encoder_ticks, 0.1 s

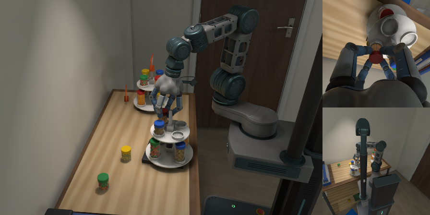R joints 23 -67 -13 126 4 57 -37, 441 134 202, 16 10 -98, 21 97 14, 34, tips 0 -27 157, 26 0 157, 0 26 157, -27 0 157. Torso joints 579. Base. Camera 200 1084 806, 22 -83 -51, -96 -26 2
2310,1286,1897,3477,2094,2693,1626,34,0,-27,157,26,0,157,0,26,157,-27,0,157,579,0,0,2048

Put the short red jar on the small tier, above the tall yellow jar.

2311,1286,1902,3487,2091,2679,1627,19,0,-15,151,8,0,148,0,5,147,-8,0,148,579,0,0,2048
